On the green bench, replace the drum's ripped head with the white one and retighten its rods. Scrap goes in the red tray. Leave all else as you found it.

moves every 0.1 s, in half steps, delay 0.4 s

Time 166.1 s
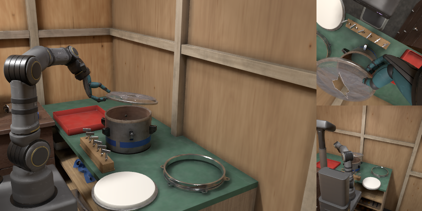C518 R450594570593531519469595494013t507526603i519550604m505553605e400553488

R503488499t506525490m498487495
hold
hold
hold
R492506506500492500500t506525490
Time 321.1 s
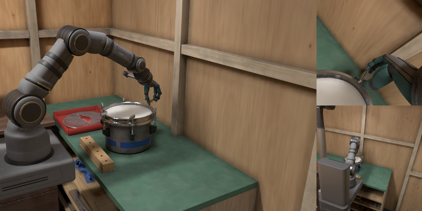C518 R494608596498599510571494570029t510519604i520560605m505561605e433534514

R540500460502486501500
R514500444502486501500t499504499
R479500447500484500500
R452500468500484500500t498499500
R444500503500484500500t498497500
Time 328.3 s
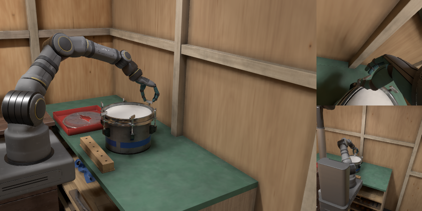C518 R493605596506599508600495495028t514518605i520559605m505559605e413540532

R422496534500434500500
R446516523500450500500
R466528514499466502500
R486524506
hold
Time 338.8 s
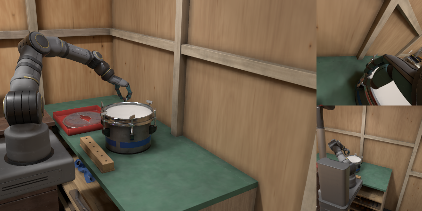C518 R464608604514596523594495466015t507526604i520551605m507556607e392543536

R503502497498544499500t506501501
R501502496498550499500m498497498
R501502496498550499500
R501504496500544500500
hold
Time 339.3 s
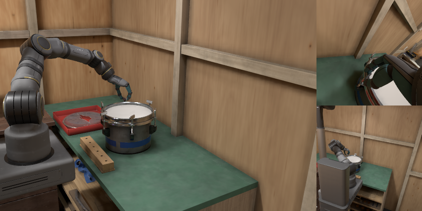C518 R464608605516596521588495453016t505525604i520553605m507556607e394547538

hold
R500502494
R500502494499504502500
Rt509500501
hold
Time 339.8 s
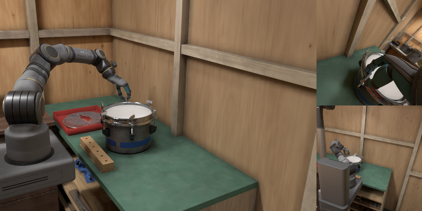C518 R465608605521596516574495433016t503526604i520553605m507557606e399555543

hold
R501500496500494500500t509499501i500501500m498498499
R501500498500484500500t509497501i500503500m498500499
R501498498500476500500t509496501i500505500m498501499
R503498497500472500500t510496501
R503490497500470500500t511496501
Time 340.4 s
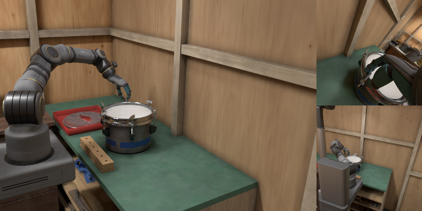C518 R465608605521596516574495433017t503525604i520553605m507557606e399555543

R501480496500470500500t511496501m498501499
R496458486500476500500t511491500i500507500m498507499
R488436471500482500500t509487499i500512500m498513498
R474418445t501487499i500512500m500514499
R461408424500494500500t496493500i500508500m501508500
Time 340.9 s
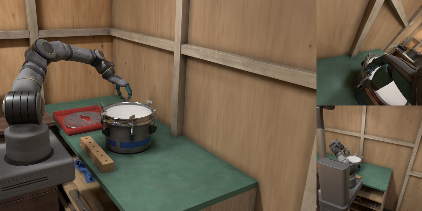C518 R465607605517596520586495449027t511518605i520558605m506559606e395548539

R454406409m501502501
R452410407t496501501e465422400
R459424418t498501500
R470442436
R483464461
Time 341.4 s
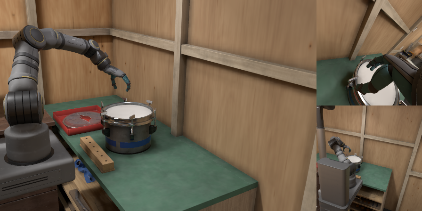C518 R459592595516596522590495456054t515506604i520572605m505573605e389533526

hold
hold
R501498496
hold
hold
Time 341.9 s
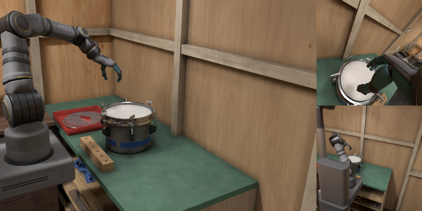C518 R453581583516596522590495456053t513507604i520572605m505572605e386524513

hold
hold
hold
hold
hold
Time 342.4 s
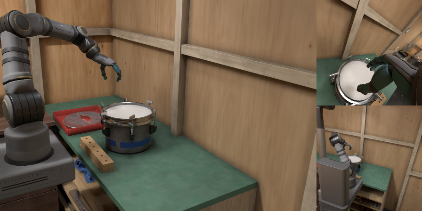C518 R453581582516596521590495456053t513507604i520572605m505572605e386524512

hold
hold
hold
hold
hold
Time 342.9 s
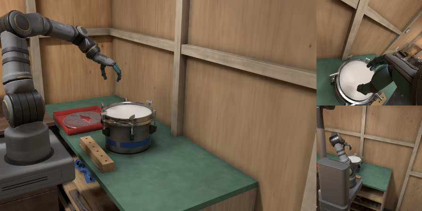C518 R453581582516596521590495456053t513507604i520572605m505572605e386524512

done
